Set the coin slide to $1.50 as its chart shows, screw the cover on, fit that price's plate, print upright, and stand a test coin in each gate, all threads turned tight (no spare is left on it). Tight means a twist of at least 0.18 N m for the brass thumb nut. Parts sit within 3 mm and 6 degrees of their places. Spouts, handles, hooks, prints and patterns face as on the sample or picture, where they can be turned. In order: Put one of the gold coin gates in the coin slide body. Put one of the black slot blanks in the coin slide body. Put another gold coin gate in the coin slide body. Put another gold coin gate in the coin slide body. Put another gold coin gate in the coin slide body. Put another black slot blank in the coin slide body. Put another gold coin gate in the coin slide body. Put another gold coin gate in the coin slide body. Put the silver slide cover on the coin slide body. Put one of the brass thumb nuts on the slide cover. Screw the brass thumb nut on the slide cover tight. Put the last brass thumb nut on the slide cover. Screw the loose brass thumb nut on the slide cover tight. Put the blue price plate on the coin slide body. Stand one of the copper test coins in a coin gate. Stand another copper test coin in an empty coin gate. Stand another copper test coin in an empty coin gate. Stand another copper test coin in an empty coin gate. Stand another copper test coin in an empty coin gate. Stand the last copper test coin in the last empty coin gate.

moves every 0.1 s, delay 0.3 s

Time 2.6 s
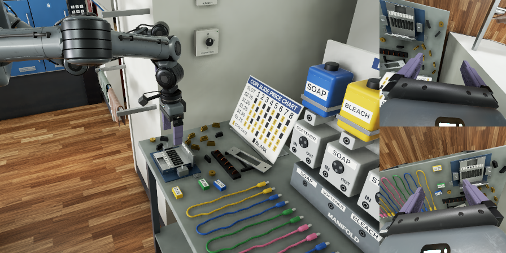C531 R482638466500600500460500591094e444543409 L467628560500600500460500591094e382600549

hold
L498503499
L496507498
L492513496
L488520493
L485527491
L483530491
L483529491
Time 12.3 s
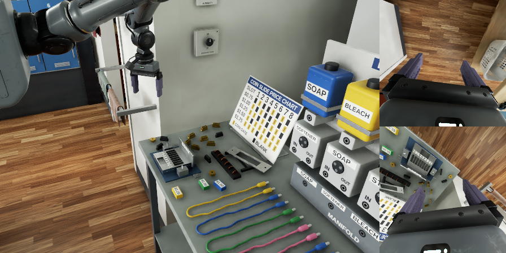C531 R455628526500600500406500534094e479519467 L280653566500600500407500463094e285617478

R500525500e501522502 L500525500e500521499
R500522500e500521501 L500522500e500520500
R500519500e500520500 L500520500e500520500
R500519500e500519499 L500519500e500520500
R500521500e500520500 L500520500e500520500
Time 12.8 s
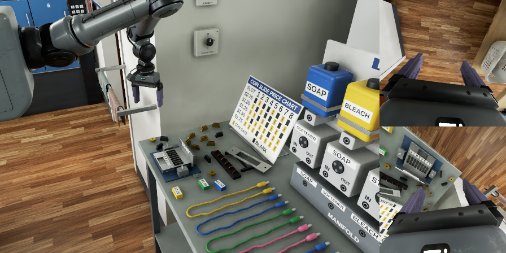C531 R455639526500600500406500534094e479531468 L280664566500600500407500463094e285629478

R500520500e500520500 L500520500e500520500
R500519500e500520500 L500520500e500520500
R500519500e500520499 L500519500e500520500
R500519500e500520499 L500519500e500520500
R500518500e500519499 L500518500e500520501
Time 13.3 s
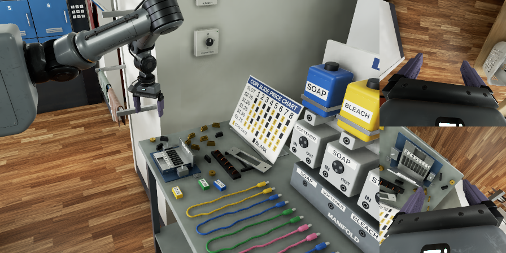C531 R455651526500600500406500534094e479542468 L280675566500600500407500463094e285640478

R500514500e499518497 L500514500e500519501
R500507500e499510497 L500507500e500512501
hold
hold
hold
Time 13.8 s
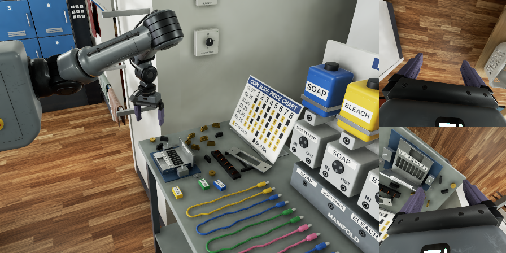C531 R455659526500600500406500534094e479551467 L280683566500600500407500463094e285650478

L500501500
hold
R500504500 L500503500
R500510500e500510500 L500510500e500509500
R500517499e500518499 L500517500e500518500
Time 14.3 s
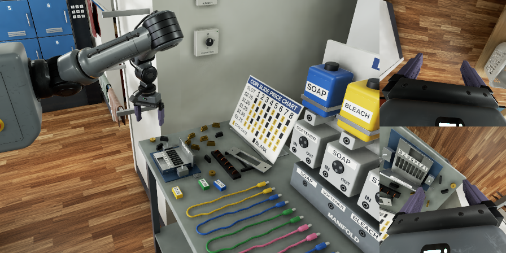C531 R455659526500600500406500534094e479551467 L280683566500600500407500463094e285650478

R500519499e500520499 L500519499e500521500
R500515500e500516499 L500515500e500517500
R500508501e500509500 L500508501e500509501
hold
L500500500
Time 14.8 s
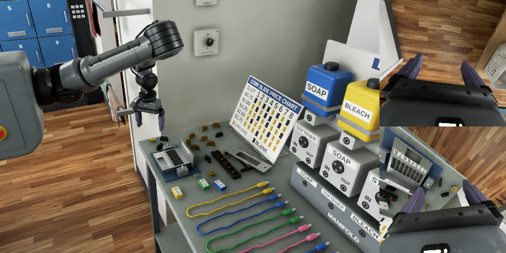C531 R455667526500600500406500534094e479559467 L280691566500600500407500463094e285658478

hold
hold
R507500500500500500460
R515501501500500500460
R528504502500501500460
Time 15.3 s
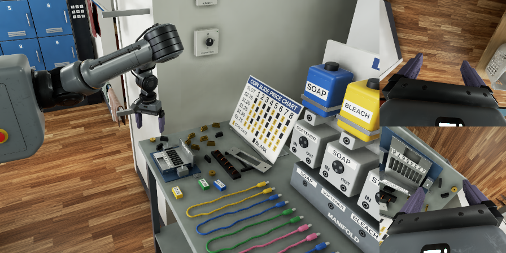C531 R455667526500600500406500534094e479560467 L280692566500600500407500463094e285658478

R540508503500501500460
R546510504500501500473
R548512503500502500500
R549513503
R549514504
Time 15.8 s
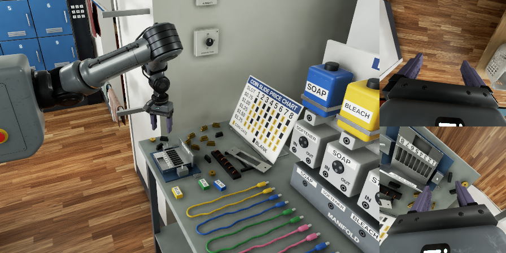C531 R472670528500600500407500536047e479559466 L280692566500600500407500463094e285658478

R545518504500501499500
R538523503500502499500
R526526502
R515525501
R506517501
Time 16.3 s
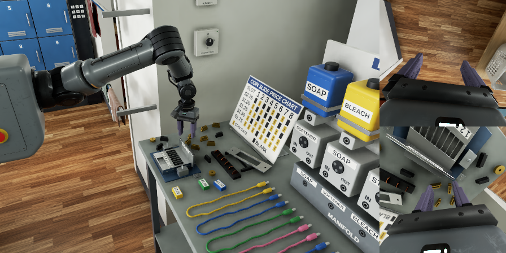C531 R497680530500600500408500538048e481564473 L280692566500600500407500463094e285658478

R501508501
R500503500
hold
hold
hold
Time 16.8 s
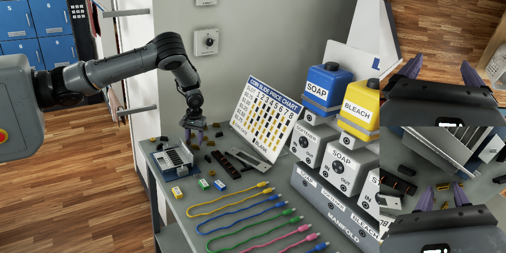C531 R502688530500600500408500539048e482568477 L280692566500600500407500463094e285658478

R500502500
R500505501
R501509501500501501500
R501511501
R501511501
R500509500
R500505500
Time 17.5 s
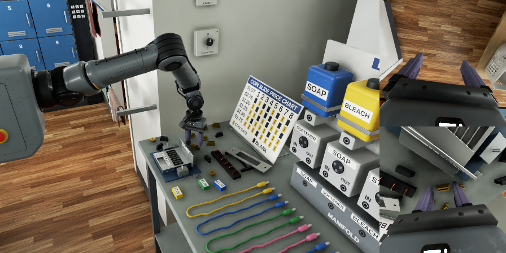C531 R502691530500600500408500539048e482571478 L280692566500600500407500463094e285658478

hold
hold
R500500500500500500460
R500500500500500500460
R500500500500500500460
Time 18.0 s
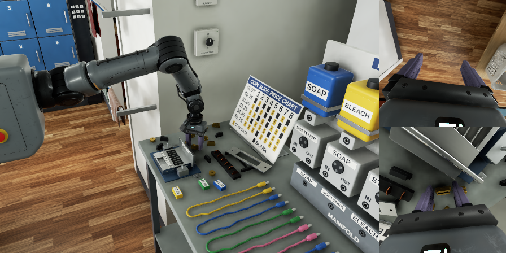C531 R502694530499600500408500539048e482572479 L280692566500600500407500463094e285658478

R500501500500500500460
R500501500500500500468
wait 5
R500497500
R500492499500499500500
R498483499500497500500
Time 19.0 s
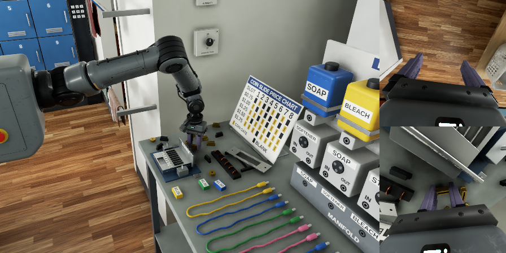C531 R502694530499600500408500539032e482572480 L280692566500600500407500463094e285658478

R496475498500495500500
R492472495500490500500
R488472493500485500500
R485475491500482500500
R482479491500481500500
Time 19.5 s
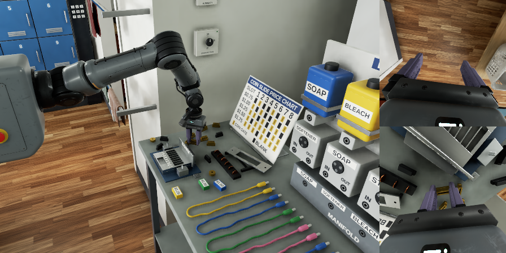C531 R500684529500600500405500531032e481565475 L280692566500600500407500463094e285658478

R479486489500482500500e494487485
R476493486500482500500
R475498485500482500500
R475502486500482501500
R477508488500482501500
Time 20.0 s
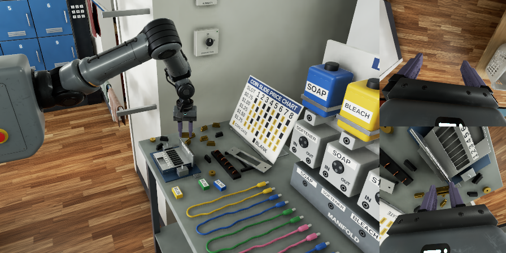C531 R489674523501600500400501496032e477556466 L280692566500600500407500463094e285658478

R480513489500482500500
R486516492500486500500
R491517494500490500500
R495512498500495500500
R498506499
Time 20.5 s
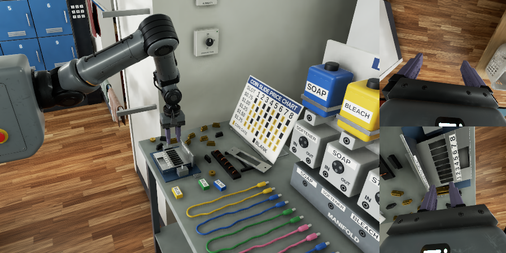C531 R478679516500600500407500464032e476554465 L280692566500600500407500463094e285658478

hold
hold
hold
R501501501
R501503501
R500504500
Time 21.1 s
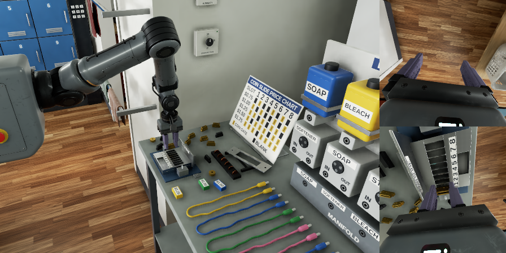C531 R476683516500600500409500460032e477556467 L280692566500600500407500463094e285658478

R500505499499499500500
R500505499
R500505500
R500505500
R500505500
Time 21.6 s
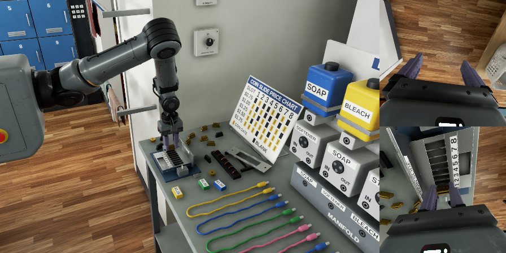C531 R477685516500600499409500459032e478557468 L280692566500600500407500463094e285658478

R500505501
R500505501
R500504500
R500504500
R500503500
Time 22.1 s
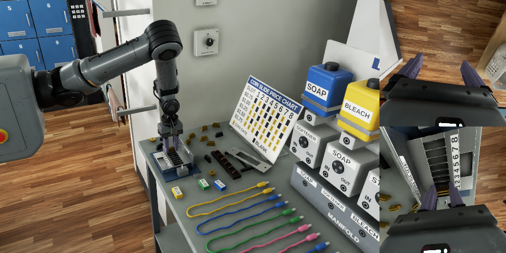C531 R477688516500600499409500459032e479559470 L280692566500600500407500463094e285658478

hold
hold
R500500500
hold
hold
hold
R500500500500500500510
R500500500500500500509
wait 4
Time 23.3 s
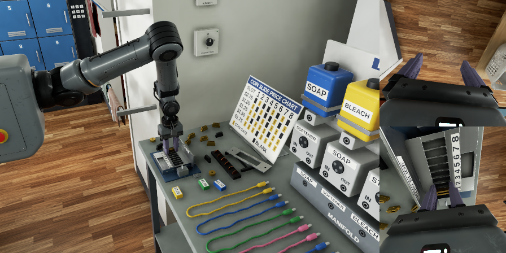C531 R477689516500600499409500459034e479560471 L280692566500600500407500463094e285658478

R500499500
R500497500
R499494501500499499500
R496489505500496499500
R492487510500492500507
R489490514500487500500
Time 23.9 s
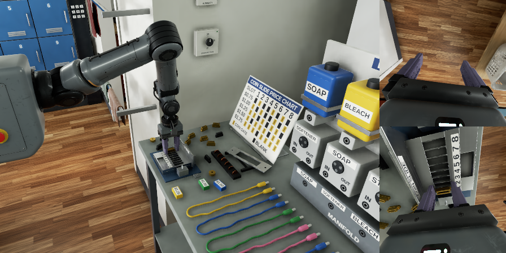C531 R476688516500600499409500458041e478559470 L280692566500600500407500463094e285658478

R487495518500485500500
R485498520500484500500
R485501521500483500500
R486504519500484500500
R487507517501486500500
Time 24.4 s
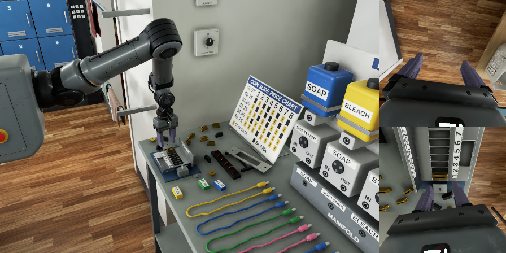C531 R470683524501600500422500438048e478559474 L280692566500600500407500463094e285658478

R490509512500490500500
R494510506500494500500
R498506503
R500503501
hold
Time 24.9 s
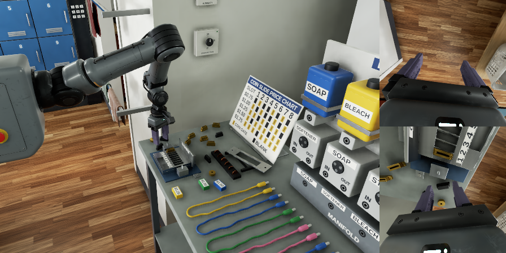C531 R464687532501600500438501422048e480564482 L280692566500600500407500463094e285658478

hold
R500502500
R500505500500501501500
R500509500499502501500
R500512499
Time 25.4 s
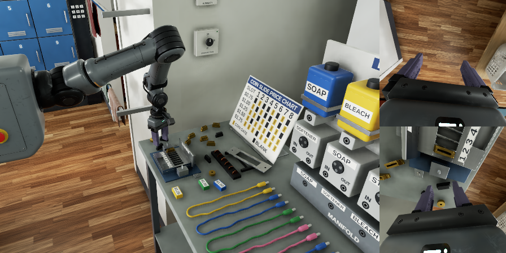C531 R464688532501600500438501421048e480565483 L280692566500600500407500463094e285658478

R499511499500501500500
R500508500
hold
R500501500
R500501500500500500460
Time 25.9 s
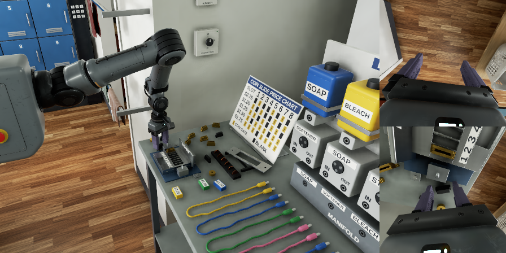C531 R464694532500600500436500423048e480568485 L280692566500600500407500463094e285658478

R500501500500500500460
R500501500500500500460
hold
R500500500500500500462
hold
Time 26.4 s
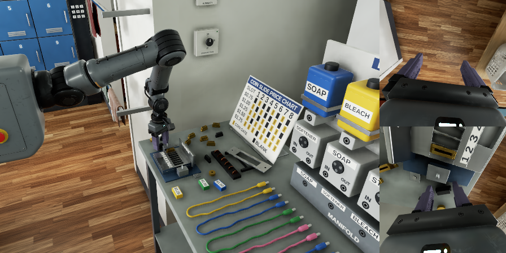C531 R464694532500600500436500423038e480569485 L280692566500600500407500463094e285658478

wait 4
R500497500
R500492499
R501484498500502500500
R503478496500504500500
R508475490500508500500
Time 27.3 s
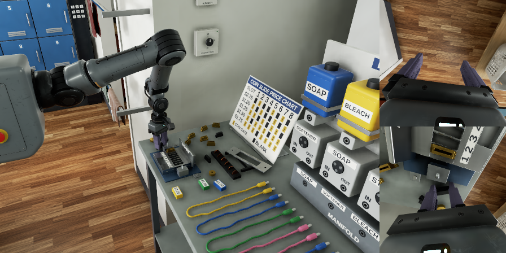C531 R464692532500600500436500423031e480567485 L280692566500600500407500463094e285658478

R512477483500513500500
R515484478500516501500
R518491475500517501500e495487475
R519496474500517500500e496491476
R518501474500516500500
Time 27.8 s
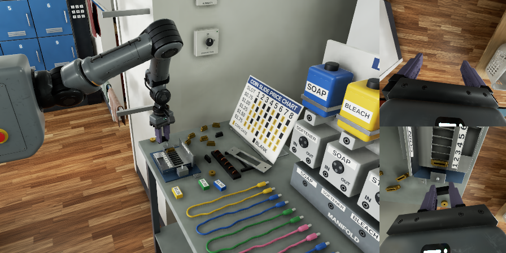C531 R469681525500600500423500437031e478557474 L280692566500600500407500463094e285658478

R514506479500512500500
R510508486499508500500
R505506494
R501503499
R500501500
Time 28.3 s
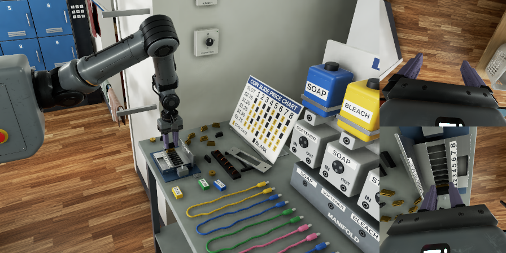C531 R477682513499600500409499459031e476555465 L280692566500600500407500463094e285658478

R500501500
hold
hold
hold
R500501500
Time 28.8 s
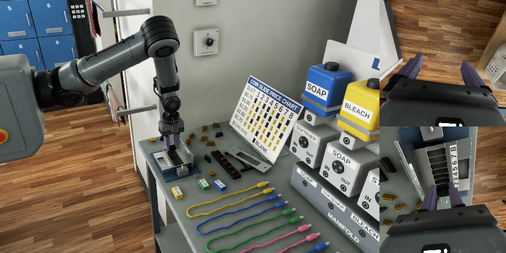C531 R478683513499600500409499459031e477555465 L280692566500600500407500463094e285658478

R500503500501500499500
R500505500
R500506500
R501505500500501500500
R500505500
R500505500
R500505500
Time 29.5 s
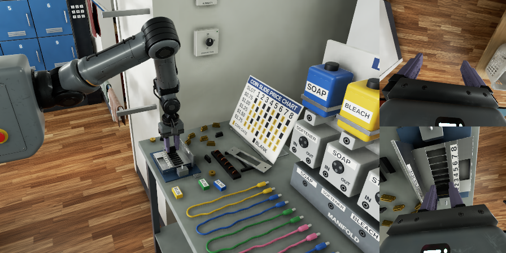C531 R478685513500600500409500459031e477556466 L280692566500600500407500463094e285658478

R500505500
R500505500
R500504500
R500503500
R500502500
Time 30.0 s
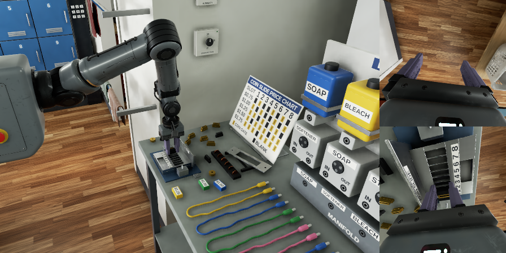C531 R478688513500600500408500460031e478558468 L280692566500600500407500463094e285658478

hold
hold
R500501500500500500510
R500501500500500500509
hold
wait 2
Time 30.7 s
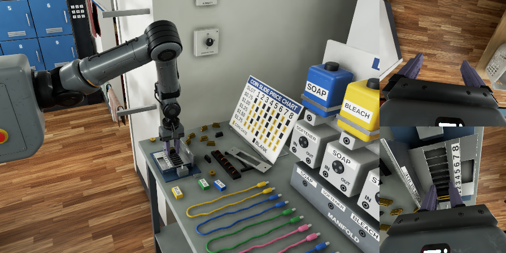C531 R478689513500600500408500460031e478559468 L280692566500600500407500463094e285658478

hold
R500498500
R500495500
R501488501500498500500
R502478503500495500500
R505473508500492500507
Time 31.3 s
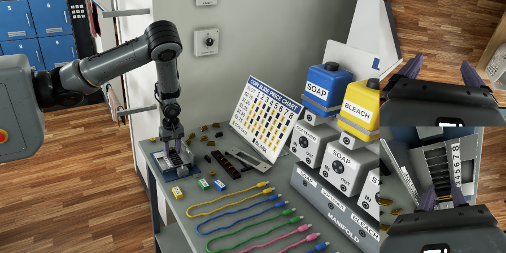C531 R478689513500600500408500460040e478558468 L280692566500600500407500463094e285658478

R509474515500489500500
R515481524500486500500
R520490531499485500500
R522498535500485500500
R522503536500484500500
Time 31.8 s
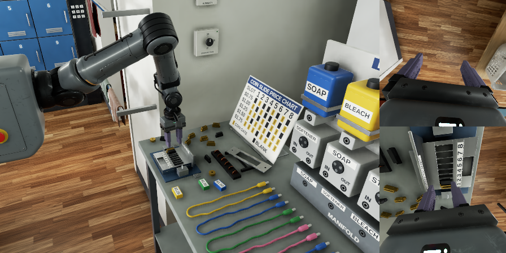C531 R481677518500600501415501447040e475552467 L280692566500600500407500463094e285658478

R521510532500484500500
R517519526500486500500
R512524518500488499500
R507524511500491499500
R503518506
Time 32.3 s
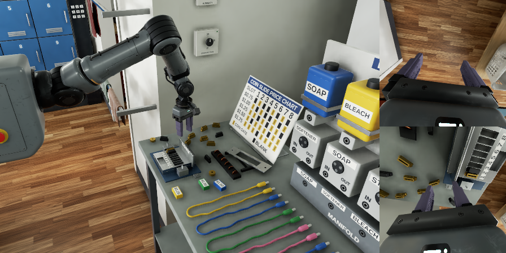C531 R493678536500600500435500424047e478560482 L280692566500600500407500463094e285658478

R501509502501499500500
R501503500
hold
hold
hold
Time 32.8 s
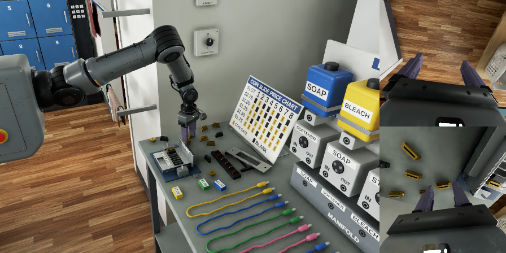C531 R495688541500600500444500417047e479566487 L280692566500600500407500463094e285658478

R500502500
R500505500
R500509500499499499500
R500512500
R500511500500500500500
R500508500500500500460
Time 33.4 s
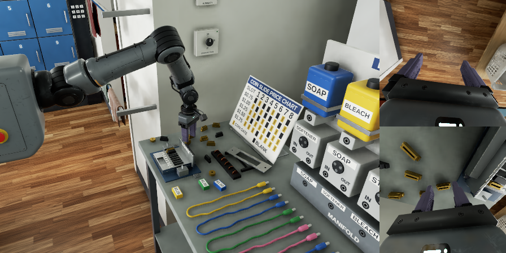C531 R496689541500600500444500417047e479568488 L280692566500600500407500463094e285658478

R500505500500500500460
R500502500500500500460
hold
R500500500
R500500500500500500467
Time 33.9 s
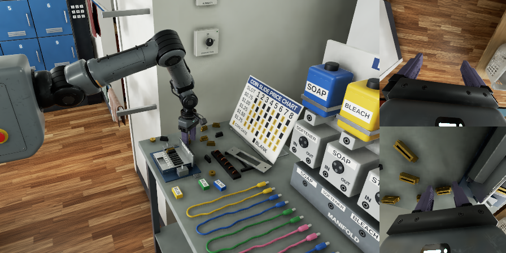C531 R496694541501600499444500417047e480570490 L280692566500600500407500463094e285658478

hold
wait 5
R500497500
R499492500
R499483499500502500500
R498474496500504500500
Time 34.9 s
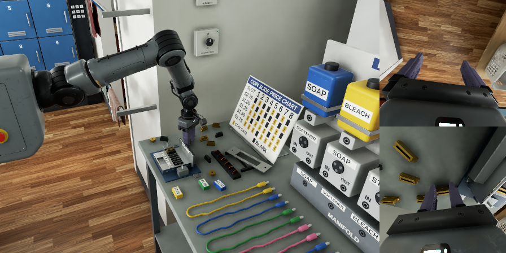C531 R496694540501600499444500417032e480570490 L280692566500600500407500463094e285658478

R495467489500508500500
R491465482500512501500
R487470475500514501500e494477468
R483478469500516501500
R481489464500517501500
